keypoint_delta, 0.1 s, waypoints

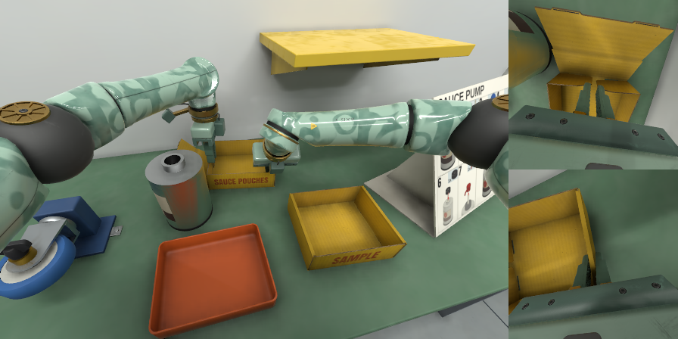R 49 385 444, -3 87 48, 100 0 6, 10. L -122 353 458, -1 100 0, 4 0 100, 12. Base. Camera 413, 0 66 75, 100 0 0

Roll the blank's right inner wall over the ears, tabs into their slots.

R505501502504501499493501499 L499505501502501504502501495 B500500500
